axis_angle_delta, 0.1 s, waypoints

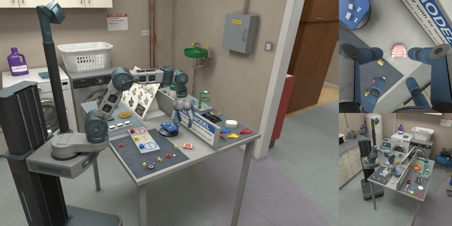R 632 265 1037, 13 6 -99, 71 -71 5, 68, tips 0 -43 157, 43 0 157, 0 43 157, -43 0 158. Base. Camera 794 -919 1667, -18 88 -44, 98 22 3

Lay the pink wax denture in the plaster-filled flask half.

position: 2.5 -0.8 -4.9; rotation: -0.41 0.87 -0.27 7.4; gripper: 6.8; thumb: 0.0 0.0 0.1; index: 0.0 0.0 0.0; middle: 0.0 0.1 0.0; ring: 0.0 0.0 0.0
